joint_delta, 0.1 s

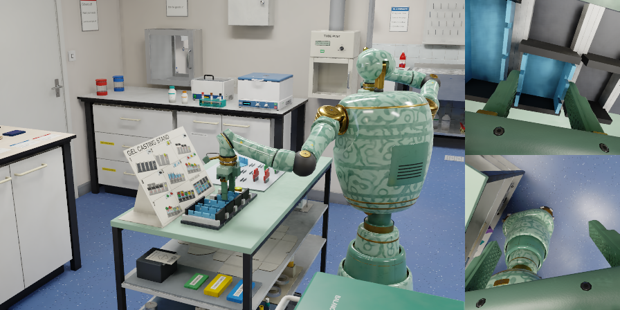R joints 119 51 -90 115 -113 123 -156, 409 -216 236, 0 0 -100, 0 -100 0, 110. L joints 123 140 -95 98 120 -131 48, 56 676 62, 0 -1 -100, 69 -73 1, 55. Torso joints 328. Base. Camera -1635 1361 741, 89 -37 -28, -38 -92 0

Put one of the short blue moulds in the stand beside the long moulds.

L506501492499491505496495 B500500500
